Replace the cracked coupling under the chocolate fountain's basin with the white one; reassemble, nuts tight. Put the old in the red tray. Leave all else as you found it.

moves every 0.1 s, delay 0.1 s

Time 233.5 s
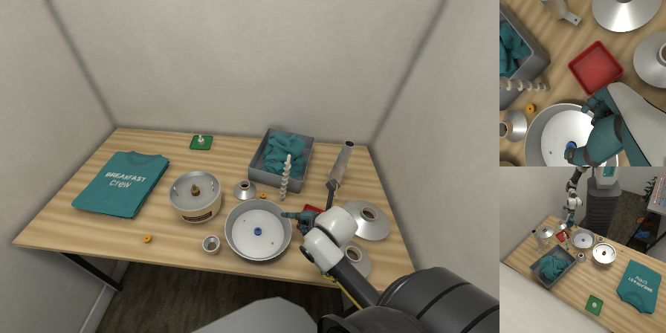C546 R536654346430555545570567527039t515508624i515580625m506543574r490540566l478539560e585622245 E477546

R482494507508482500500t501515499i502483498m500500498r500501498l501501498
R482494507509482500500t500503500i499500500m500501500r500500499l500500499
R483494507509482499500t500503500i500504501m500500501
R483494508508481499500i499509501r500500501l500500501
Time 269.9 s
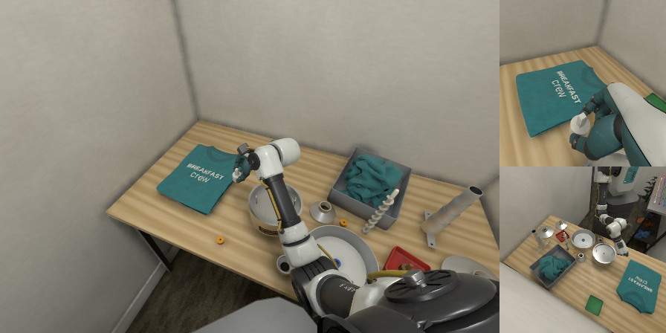C546 R492636374457589487471500596015t516527624i516567625m507545563r490543556l478542551e541628286 E477546

R506497496500500500500 B477480472
B472476466
B468473462
B467472461
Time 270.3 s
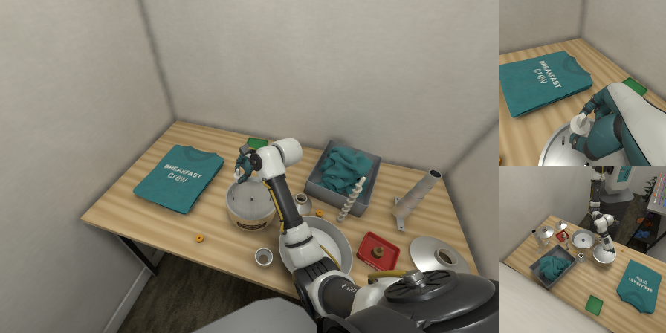C546 R492636373457589487471500596015t516527624i516567625m507545563r490543556l478542551e537628288 E477546

B467472461
B469474462
B472476465
B477480471
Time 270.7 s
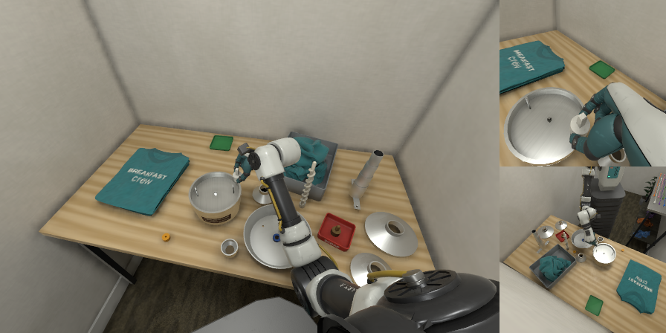C546 R491636374457589487471500596015t516527624i516567625m507545563r490543556l478542551e537628287 E477546

B483485479
B489490486
hold
hold
